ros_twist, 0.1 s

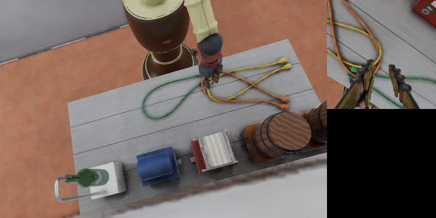R 584 120 195, 9 5 -99, 58 -81 1, 31. Base. Camera 943 -71 1119, -31 -5 -95, 26 96 -14

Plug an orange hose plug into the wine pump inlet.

twist: {linear: {x: 0.089, y: 0.260, z: -0.035}, angular: {x: 0.09, y: -0.10, z: 0.36}}
gripper: {position: 0.031}
cmd_vel: {linear: {x: 0.000, y: 0.000}, angular: {z: 0.00}}
